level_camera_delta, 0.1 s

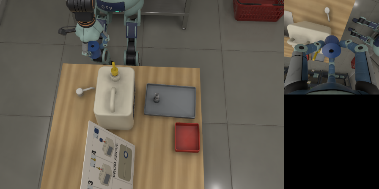R -187 1016 706, 0 100 0, 33 0 94, 44, tips 0 -30 146, 26 15 146, -25 15 146. Camera 1310, 0 89 45, 100 1 0

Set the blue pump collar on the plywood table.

R476545517500509501485t500507498i490493496m509494497
